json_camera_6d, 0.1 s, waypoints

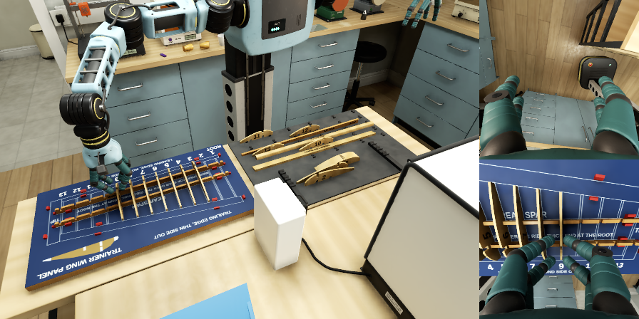R -321 60 777, 3 75 66, -93 27 -26, 12, tips 19 -14 131, 19 14 131, -19 14 131, -19 -14 131. L 679 -526 1132, 3 75 66, -83 38 -40, 112, tips 19 66 131, 19 -66 131, -19 -66 131, -19 66 131. Base. Camera 1482, -3 -75 -66
{"right": {"position": [-0.321, 0.060, 0.777], "rotation": [0.370, 0.605, -0.705, -0.929, 0.265, -0.260], "gripper": 0.012, "thumb": [0.019, -0.014, 0.131], "index": [0.019, 0.014, 0.131], "middle": [-0.019, 0.014, 0.131], "ring": [-0.019, -0.014, 0.131]}, "left": {"position": [0.679, -0.526, 1.132], "rotation": [0.553, 0.537, -0.637, -0.833, 0.384, -0.399], "gripper": 0.112, "thumb": [0.019, 0.066, 0.131], "index": [0.019, -0.066, 0.131], "middle": [-0.019, -0.066, 0.131], "ring": [-0.019, 0.066, 0.131]}, "base": [0.000, 0.000, 0.000]}

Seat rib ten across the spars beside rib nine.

{"right": {"position": [-0.271, 0.045, 0.789], "rotation": [0.209, 0.642, -0.738, -0.978, 0.159, -0.139], "gripper": 0.011, "thumb": [0.019, -0.014, 0.131], "index": [0.019, 0.013, 0.132], "middle": [-0.019, 0.013, 0.131], "ring": [-0.019, -0.013, 0.131]}, "left": {"position": [0.680, -0.526, 1.132], "rotation": [0.553, 0.536, -0.637, -0.833, 0.383, -0.400], "gripper": 0.112, "thumb": [0.019, 0.066, 0.131], "index": [0.019, -0.066, 0.131], "middle": [-0.019, -0.066, 0.131], "ring": [-0.019, 0.066, 0.131]}, "base": [0.000, 0.000, 0.000]}
